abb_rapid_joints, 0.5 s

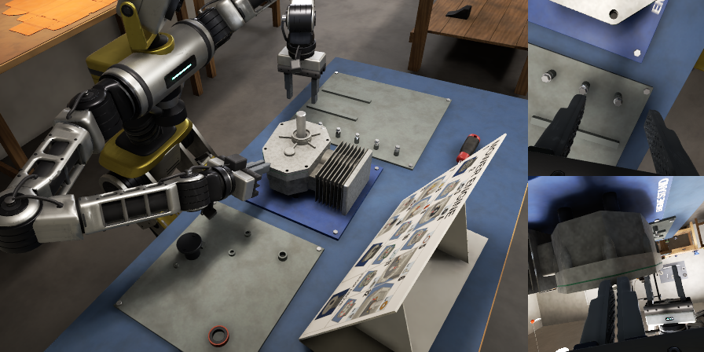R joints 94 72 -106 126 -35 26 112, 376 -93 936, 18 91 -38, -98 19 0, 5. L joints 127 51 -113 125 -67 83 -18, 341 183 948, 0 0 -100, -100 -7 0, 58. Torso joints 314. Base. Camera 770 -687 1577, -40 61 -68, 87 49 -7
T_ROB_R: MoveAbsJ [94.4,72.4,-106.5,126.4,-35.1,26.2,111.8], vmax, fine, tool0;
T_ROB_R: g_MoveTo 4.9;
T_ROB_L: MoveAbsJ [127.3,50.9,-113.4,124.9,-67.4,82.8,-18.3], vmax, fine, tool0;
T_ROB_L: g_MoveTo 58.2;
Set_torso [314.3];
Set_base [0.0,0.0,0.0];

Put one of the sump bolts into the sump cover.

T_ROB_R: MoveAbsJ [94.3,72.4,-106.5,126.3,-35.1,26.2,111.6], vmax, fine, tool0;
T_ROB_R: g_MoveTo 7.5;
T_ROB_L: MoveAbsJ [124.8,56.8,-123.0,131.0,-77.7,76.3,4.2], vmax, fine, tool0;
Set_base [0.2,0.0,0.0];
